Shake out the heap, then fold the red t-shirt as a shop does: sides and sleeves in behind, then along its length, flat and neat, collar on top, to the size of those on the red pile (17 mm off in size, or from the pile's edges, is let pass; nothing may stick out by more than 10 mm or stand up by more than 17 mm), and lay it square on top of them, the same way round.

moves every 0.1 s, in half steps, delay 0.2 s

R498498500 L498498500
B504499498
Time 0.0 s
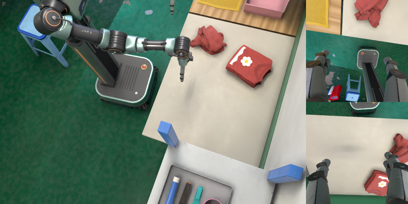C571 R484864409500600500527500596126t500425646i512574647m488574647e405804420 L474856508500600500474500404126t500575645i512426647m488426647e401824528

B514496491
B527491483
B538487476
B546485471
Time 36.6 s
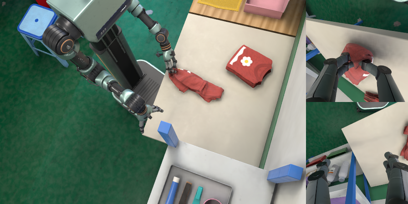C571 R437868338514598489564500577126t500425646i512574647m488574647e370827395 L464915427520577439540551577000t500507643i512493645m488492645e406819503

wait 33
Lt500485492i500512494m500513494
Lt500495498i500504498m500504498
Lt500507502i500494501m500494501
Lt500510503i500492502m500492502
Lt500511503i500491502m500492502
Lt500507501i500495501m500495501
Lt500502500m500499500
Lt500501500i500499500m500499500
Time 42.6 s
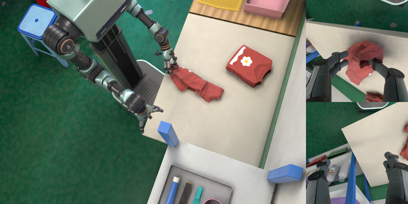C571 R437868338514598489564500577126t500425646i512574647m488574647e370827395 L463912427518580443541546579048t500536646i512471647m488471647e404818502

Lm500499500
L500498500
hold
hold
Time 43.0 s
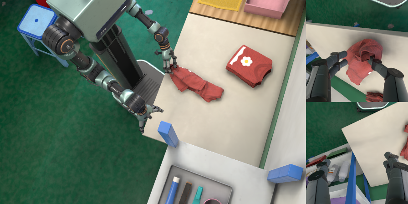C571 R437868338514598489564500577126t500425646i512574647m488574647e370827395 L463910428518582445541544579047t500533646i512469647m488469647e402818502

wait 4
B500499500
B500498500
B500498500
B500498500
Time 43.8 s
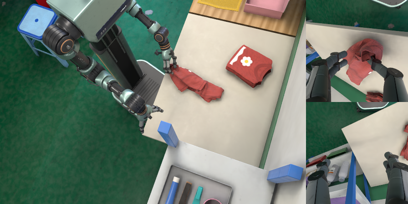C571 R437868338514598489564500577126t500425646i512574647m488574647e370827395 L463910427518582445541545579047t500533646i512469647m488469647e402818502

B500497500
L500498502 B500496500
B500496500
B500496500
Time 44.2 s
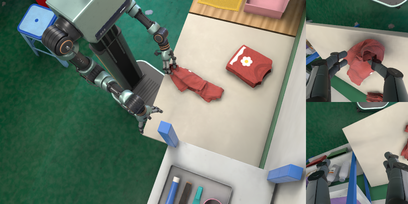C571 R436868337514598489564500577126t500425646i512574647m488574647e369827394 L462910426518582445541545579047t500533646i512469647m488469647e401818501

B500496500
B500496500
B500496500
B500495500
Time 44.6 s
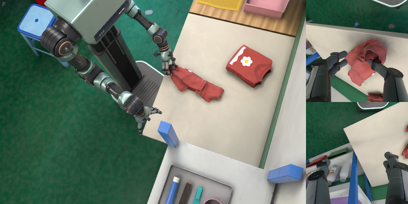C571 R435868336514598489564500577126t500425646i512574647m488574647e368827393 L461910425518582445541545579047t500533646i512469647m488469647e400818500

B500495500
B500495500
B500495500
B500494501
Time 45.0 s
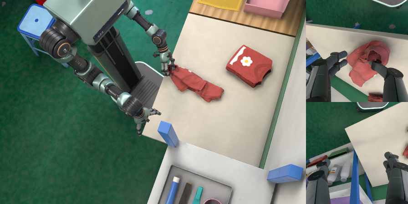C571 R434868334514598489564500577126t500425646i512574647m488574647e367827391 L460910424518582445541545579047t500533646i512469647m488469647e399818498

B500494501
B500494500
B500495500
B500495500
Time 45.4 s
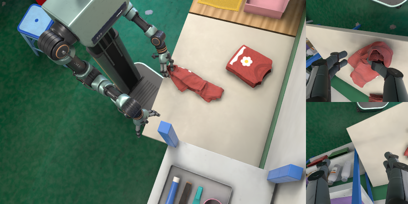C571 R433868332514598489564500577126t500425646i512574647m488574647e366827389 L458910422518582445541545579047t500533646i512469647m488469647e397818496

B500495500
B500494500
B500495500
B500495500
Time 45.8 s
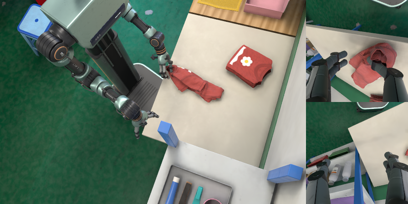C571 R431868331514598489564500577126t500425646i512574647m488574647e364827387 L457910420518582445541545579047t500533646i512469647m488469647e396818495

B500496500
B500496500
B500496500
B500496500
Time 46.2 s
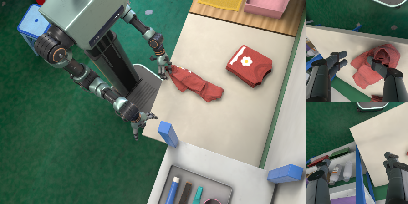C571 R430868329514598489564500577126t500425646i512574647m488574647e363827386 L455910418518582445541544579047t500533646i512469647m488469647e395818493

B500496500
hold
B500498500
B500498500
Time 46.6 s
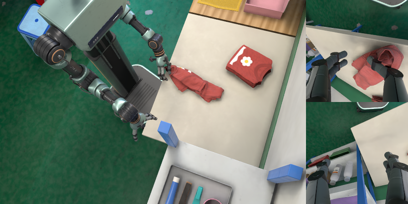C571 R429868328514598489564500577126t500425646i512574647m488574647e362827385 L454910417518582445541545579047t500533646i512469647m488469647e394818492

B500498500
hold
B500499500
hold
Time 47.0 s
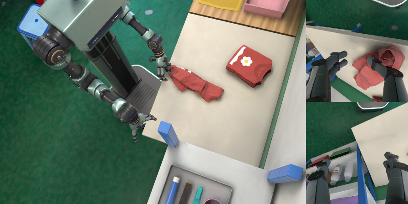C571 R428868327514598489564500577126t500425646i512574647m488574647e361827384 L454910417518582445541545579047t500533646i512469647m488469647e393818491

B500493500
B500482501
B500472501
L493498493502500498500 B500472500
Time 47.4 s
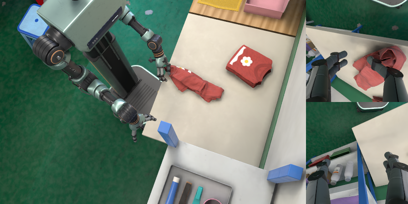C571 R428868327514598489564500577126t500425646i512574647m488574647e360827383 L453910416517582445541545579047t500533646i512469647m488469647e392818490

B500483500
hold
hold
hold
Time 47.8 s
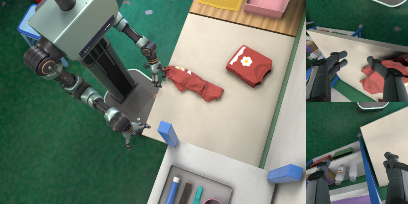C571 R420869317514598490564499577126t500425646i512574647m488574647e354827375 L445910406519582446541543580047t500533646i512469647m488469647e386818482

hold
R495500495500500500500
R489502490 L491496492
hold
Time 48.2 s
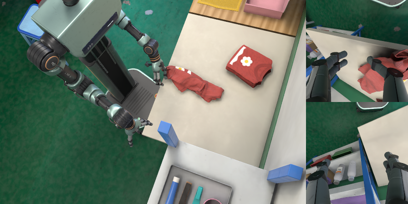C571 R423868321513598489564500577126t500425646i512574647m488574647e355827376 L448911410518582445541544580047t500533646i512469647m488469647e386818483

hold
hold
hold
hold
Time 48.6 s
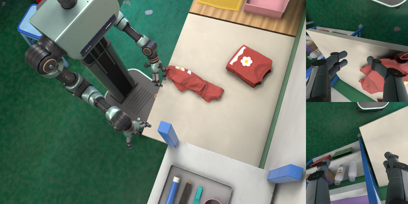C571 R421868319514598489564500577126t500425646i512574647m488574647e355827376 L447910408518582446541544580047t500533646i512469647m488469647e386818482

hold
hold
L502494502502500500500t500501500i500499500m500498500
L507490505504502499500t500500499m500499500
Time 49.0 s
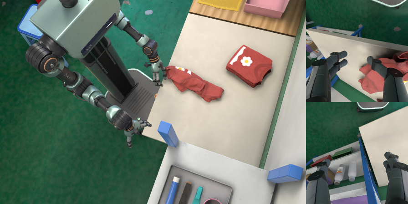C571 R422868319514598489564500577126t500425646i512574647m488574647e355827376 L447910409518582446541544580047t500533646i512469647m488469647e386818482

L513482508508502499500
L518478511510502500500t500499500i500501500
L527472510514504498500
L531470511516506499500m500501500
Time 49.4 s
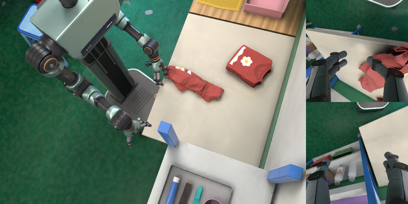C571 R422868319514598489564500577126t500425646i512574647m488574647e355827376 L449908410518584449542540581048t500533645i512468647m488468647e386818483

L533474509516504499500
L533480507518504499500
L534486502518504499500
L537490498520504501500
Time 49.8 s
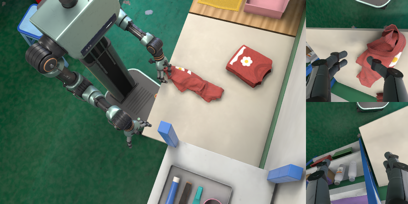C571 R422868319514598489564500577126t500425646i512574647m488574647e355827376 L456903412517589459545530584047t500532646i512469647m488469647e388819482

L541494495522504504500
L546494493523504506500
L544494493523504506500
L540496492524502504500
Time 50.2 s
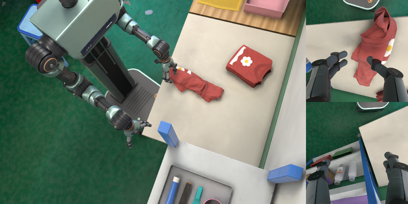C571 R422868319514598489564500577126t500425646i512574647m488574647e355827376 L464901411515595472548518586046t500532646i512469647m488469647e395822476

L532498493522502504500
L523498494519502505500
L517502495513502506500
L515508496509502506500
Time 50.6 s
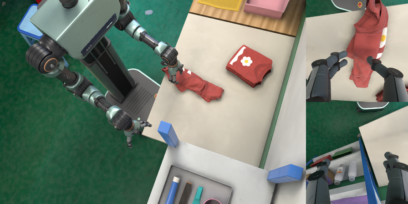C571 R422868319514598489564500577126t500425646i512574647m488574647e355827376 L473901410511599488549505587046t500532646i512469647m488469647e405826467

L513516496506502503500
L511522496506500503500
L507522497505500505500
L502520498
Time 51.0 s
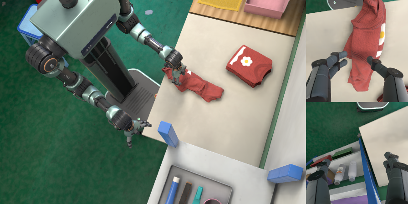C571 R422868319514598489564500577126t500425646i512574647m488574647e354827376 L476903409507600495550501587046t500532646i512469647m488469647e412827462

L500514498504502503500
L498508500
L498504500
hold
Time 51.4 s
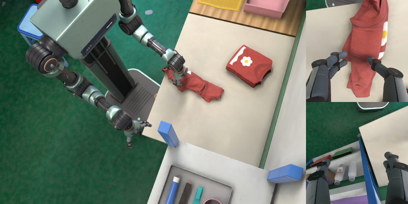C571 R422868319514598489564500577126t500425646i512574647m488574647e354827376 L477907408505600498551499586046t500532646i512469647m488469647e416827460

hold
L500500502
L500504500
L498508500
L498512500
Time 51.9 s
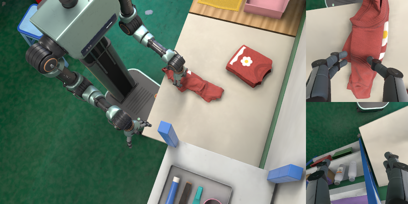C571 R422868319514598489564500577126t500425646i512574647m488574647e354827376 L476908408505600498551499586046t500532646i512469647m488469647e416827459

L498516500
L498518500
L496518499
L498516502
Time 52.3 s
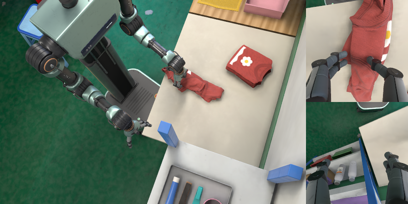C571 R422868319514598489564500577126t500425646i512574647m488574647e354827376 L476912408505600498551499586046t500532646i512469647m488469647e417827459

L498512502
L498506502500498500500
hold
hold
